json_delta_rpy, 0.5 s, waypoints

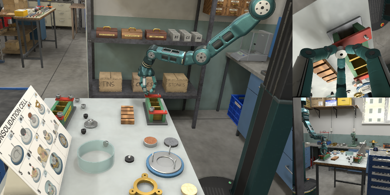R 563 -152 936, -15 15 -98, -69 70 21, 21, tips 0 -19 152, 16 9 152, -17 10 152. Base. Camera 569 1231 1538, 0 -91 -42, -100 -3 7

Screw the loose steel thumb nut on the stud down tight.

{"arm": {"position": {"x": -1.1, "y": 0.7, "z": -0.2}, "rotation": {"roll": -0.2, "pitch": 0.4, "yaw": -67.7}, "grip": 0.04, "thumb": {"thumb_x": 0.0, "thumb_y": 7.0, "thumb_z": -3.0}, "index": {"index_x": -9.9, "index_y": -4.9, "index_z": -4.9}, "middle": {"middle_x": 9.7, "middle_y": -5.8, "middle_z": -4.7}}}
